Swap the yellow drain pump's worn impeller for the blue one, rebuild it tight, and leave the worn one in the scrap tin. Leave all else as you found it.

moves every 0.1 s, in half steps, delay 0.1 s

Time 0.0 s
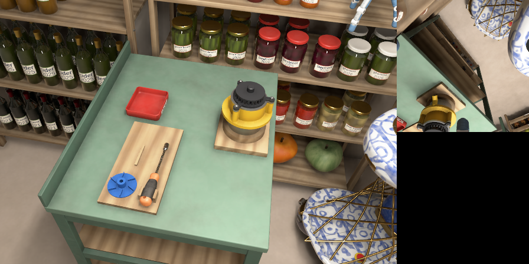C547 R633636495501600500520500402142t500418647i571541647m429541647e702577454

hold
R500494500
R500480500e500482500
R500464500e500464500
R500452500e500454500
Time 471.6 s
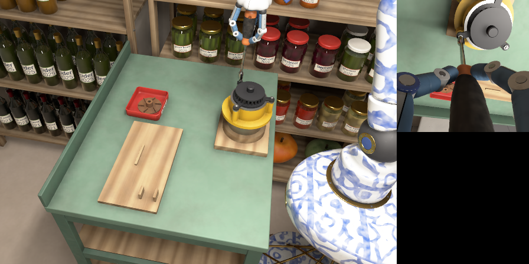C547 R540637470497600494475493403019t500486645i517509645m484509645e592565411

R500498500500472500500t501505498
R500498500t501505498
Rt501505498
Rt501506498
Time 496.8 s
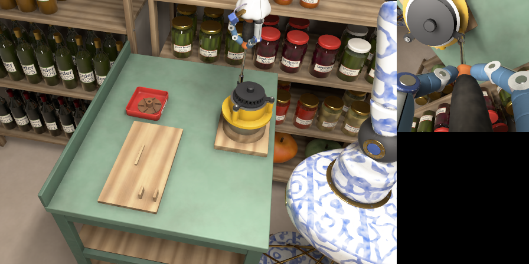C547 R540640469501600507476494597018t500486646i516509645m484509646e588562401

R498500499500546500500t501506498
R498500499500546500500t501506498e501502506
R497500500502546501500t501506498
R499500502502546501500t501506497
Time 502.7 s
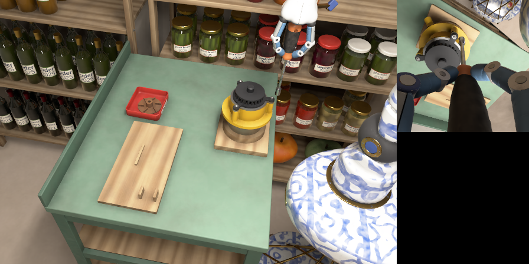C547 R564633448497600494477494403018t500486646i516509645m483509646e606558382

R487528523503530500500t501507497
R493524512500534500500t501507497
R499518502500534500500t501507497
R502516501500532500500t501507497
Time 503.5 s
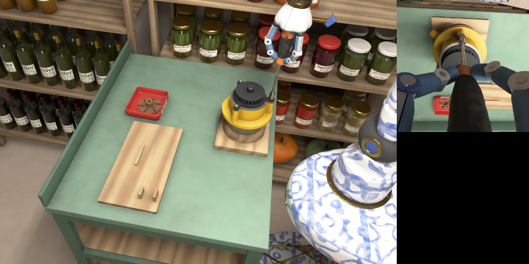C547 R562640451495600497432494427018t500486646i516509645m484509645e605558384

R501504498500546500500t501506497
R501504498499546502500t501506497
R501506498499546502500t501506497
R501504498500548500500t501506497
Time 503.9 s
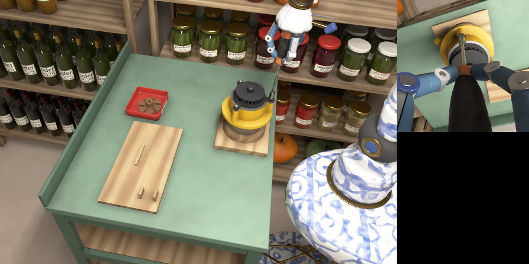C547 R562640451493600499412494454018t500486645i516509645m484509645e606558383

R501504498500548500500t501506497
R500504500500546500500t501506497
R500504500500546500500t501506497
R500504497500546500500t501506497
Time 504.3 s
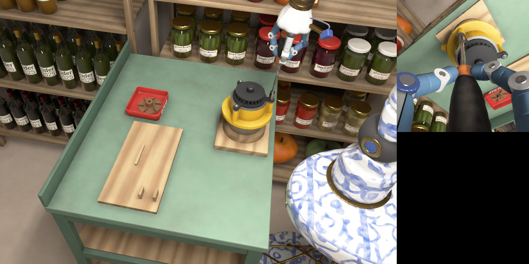C547 R562640451493600501401494487018t500486645i517508645m484509645e606558382

R500504497500546500500t501506497
R500504497498546499500t501506497i475494486
R501504498497546500500t501506497
R500504500499546502500t501506497
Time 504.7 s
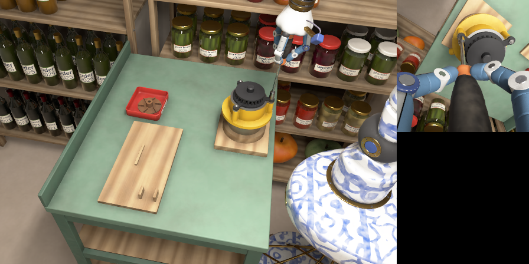C547 R562640450494600503402494520018t500486645i517508645m484509645e607558381

R500504497500546500500
R500504497500546500500m527492484
R498504499500546500500t501506498
R498504499498548499500t501506498i474495487
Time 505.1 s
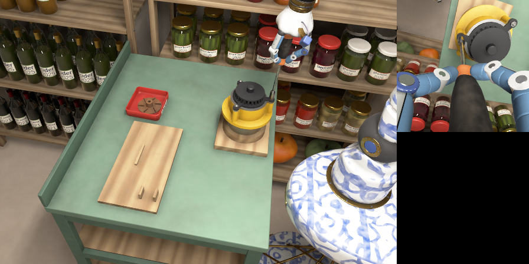C547 R562640450495600505415493551018t500486645i517508645m484509645e607558380

R498504499498548499500t501506498
R498504499500546500500t501506497
R498504499500546500500t501506497
R498504499499546502500t501506497i474495486
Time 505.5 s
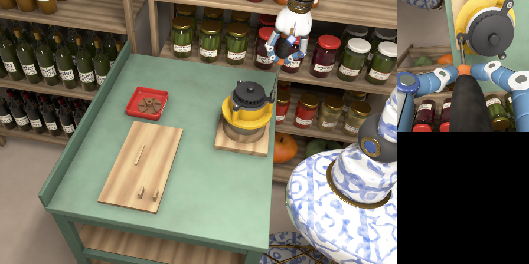C547 R562640450498600506437494577018t500486645i517508645m484509645e607558380

R500504500499546502500t501506497
R500504500500546500500t501506497
R498504499500546500500t501506497
R497504497500546500500
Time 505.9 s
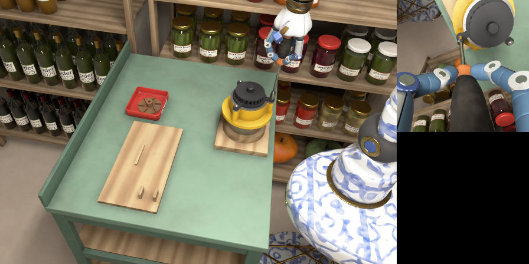C547 R562640450499600507466494594018t500486645i517509645m484509645e606558380

R498500499500546500500t501506497
R500500500499546502500t501506497
R499500502499546502500t501506497
R497498500500546500500
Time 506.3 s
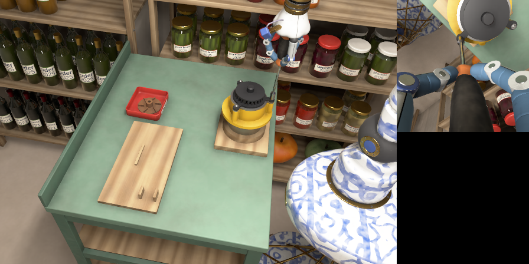C547 R562641449501600506500494600018t500486645i517508645m484509645e606558381

R497498500500546500500t501506498
R500500500500546500500t501506498
R500500500500546500500t501506497
R499500502500548500500t501506497m526491484
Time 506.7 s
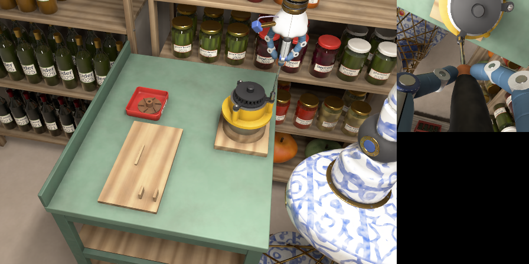C547 R561641449503600505533494594018t500486646i517508645m484510645e605558382

R497500500500548500500t501506497i473496486
R497500500499546502500t501506497
R500500500499546502500t501506498
R499500502500546500500t501506498
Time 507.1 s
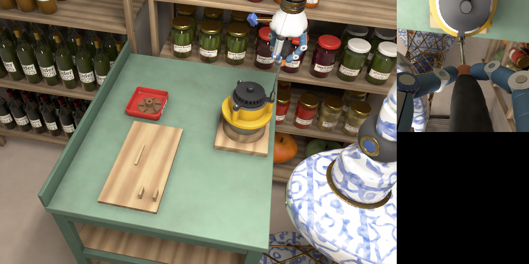C547 R561641450505600503563495577018t500486645i517508645m484510645e604558383

R499500502500546500500t501506498
R499500502500546500500t501506497
R500500500500536500500t501506497i472497486m525489485
R500498500500484500500t501506497m525487484
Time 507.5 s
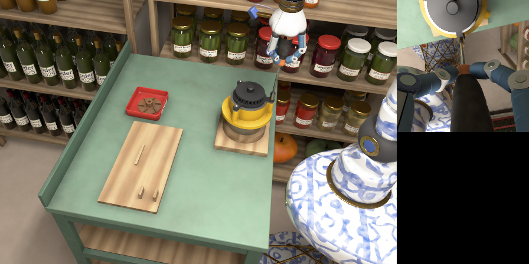C547 R561641450506600502584494554019t500486646i518507645m485512645e603558384

Rt501506497
Rt501506497m525488484
Rt501506497
Rt501507497
R500500500500510500500t501507497
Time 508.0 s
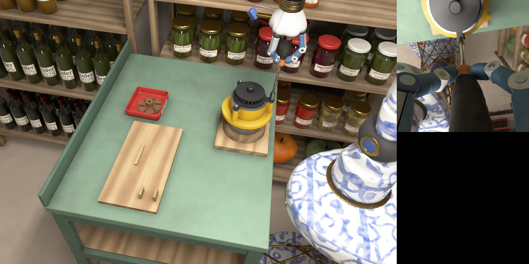C547 R561640450505600503576494565018t500486646i517508645m484510645e604558384

R500500500500526500500t501507497
R500498500500540500500t501507497m525489485
R500498500500546500500t501507497
R500500500500542500500t501507497
